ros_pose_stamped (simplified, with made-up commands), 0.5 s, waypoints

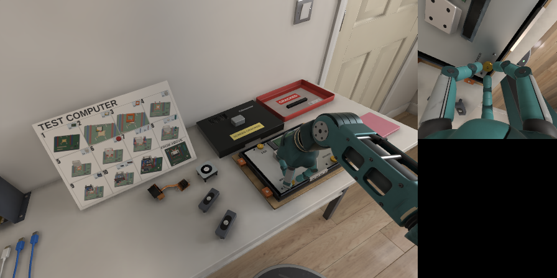R 280 153 56, 0 0 -100, -67 -74 0, 24, tips 0 -20 152, 18 10 153, -18 10 153. Base. Camera -113 183 559, 65 36 -67, 37 -92 -13
pose: {position: {x: 0.2802, y: 0.1534, z: 0.0557}, orientation: {x: 0.933, y: -0.359, z: -0.001, w: 0.000}}
gripper: {position: 0.0239}
thumb: {thumb_x: 0.0000, thumb_y: -0.0199, thumb_z: 0.1520}
index: {index_x: 0.0179, index_y: 0.0103, index_z: 0.1525}
middle: {middle_x: -0.0176, middle_y: 0.0101, middle_z: 0.1525}
base: {forward: 0.0000, left: 0.0000, turn_left: 0.000}

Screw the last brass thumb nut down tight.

pose: {position: {x: 0.2793, y: 0.1528, z: 0.0550}, orientation: {x: 0.998, y: -0.061, z: -0.001, w: 0.002}}
gripper: {position: 0.0077}
thumb: {thumb_x: 0.0000, thumb_y: -0.0112, thumb_z: 0.1529}
index: {index_x: 0.0100, index_y: 0.0057, index_z: 0.1526}
middle: {middle_x: -0.0096, middle_y: 0.0054, middle_z: 0.1526}
base: {forward: -0.0002, left: 0.0000, turn_left: 0.000}
